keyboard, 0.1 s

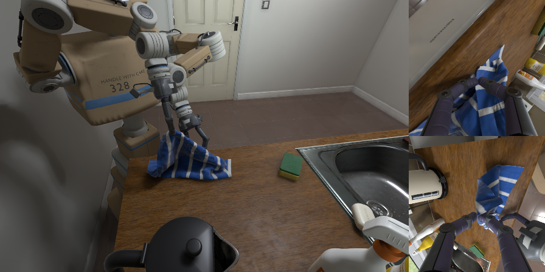R -91 358 473, 20 89 -41, -16 44 88, 0, tips 0 -6 147, 0 8 148. L -6 508 534, 39 71 -58, 75 -61 -24, 0, tips 0 10 143, 0 -5 142. Camera 540, 1 63 78, 100 -1 0

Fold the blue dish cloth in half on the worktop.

L> a2 s2 k2 q3 j1 z17
